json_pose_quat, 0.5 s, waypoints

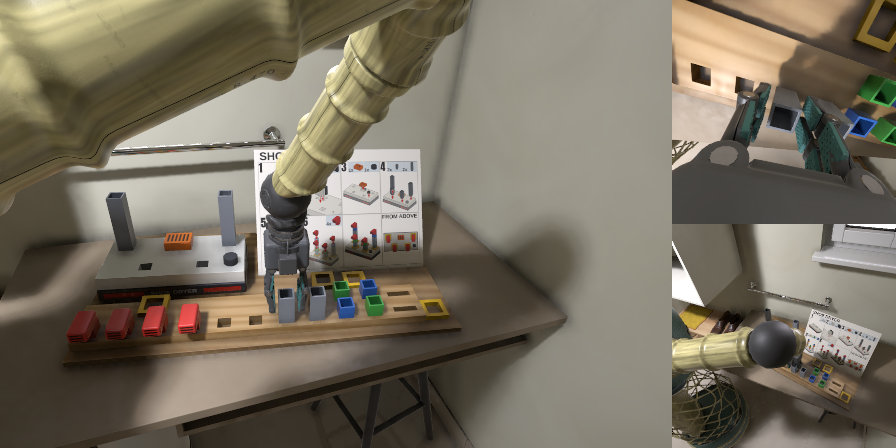R 647 -299 87, 1 0 -100, 48 -88 0, 44. Camera 72 -561 633, 83 24 -51, 32 -95 6
{"arm": {"position": [0.647, -0.299, 0.087], "rotation": [0.000, 0.969, 0.247, 0.005], "gripper": 0.044}}

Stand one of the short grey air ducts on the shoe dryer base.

{"arm": {"position": [0.647, -0.298, 0.087], "rotation": [0.000, 0.969, 0.247, 0.006], "gripper": 0.026}}
